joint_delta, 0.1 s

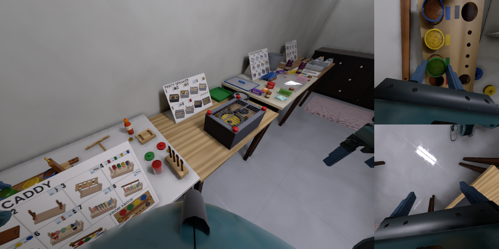R joints 25 106 -27 115 103 -83 17, 325 -462 283, 0 0 -100, 0 100 0, 110. L joints 64 95 -100 59 125 -64 77, 253 695 106, 11 -17 -98, -82 -57 1, 47. Torso joints 472. Base. Camera 112 3 606, 74 3 -67, 4 -100 0

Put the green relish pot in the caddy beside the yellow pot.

R501501499500500501499500 L480476474477539529475490 B500500500
